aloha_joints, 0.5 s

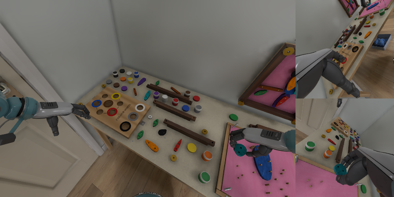R joints -20 42 33 134 75 -81 -31, 322 -342 101, 0 0 -100, 72 70 0, 35, tips 15 19 124, 24 69 125, 6 69 125. L joints 42 86 -45 128 87 -46 -12, 399 289 140, 0 0 -100, -64 77 0, 96, tips 15 12 123, 23 -106 124, 6 -106 125. Torso joints 262. Base. Head 0 49. Camera 164 0 554, 66 0 -75, 0 -100 0
[0.737, 1.501, -0.791, 2.238, 1.512, -0.799, -0.204, 1.00, 0.015, 0.012, 0.123, 0.023, -0.106, 0.124, 0.006, -0.106, 0.125, -0.341, 0.728, 0.578, 2.346, 1.301, -1.421, -0.534, 0.36, 0.015, 0.019, 0.124, 0.024, 0.069, 0.125, 0.006, 0.069, 0.125, 0.262, 0.000, 0.000, 0.000, 0.000, 0.849]

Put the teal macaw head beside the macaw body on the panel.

[0.738, 1.500, -0.791, 2.238, 1.511, -0.801, -0.203, 1.00, 0.015, 0.012, 0.123, 0.023, -0.106, 0.124, 0.006, -0.106, 0.125, -0.360, 0.612, 0.757, 2.262, 1.003, -1.380, -0.160, 0.21, 0.015, 0.024, 0.124, 0.023, 0.068, 0.125, 0.006, 0.067, 0.125, 0.262, 0.000, 0.000, 0.000, -0.001, 0.849]
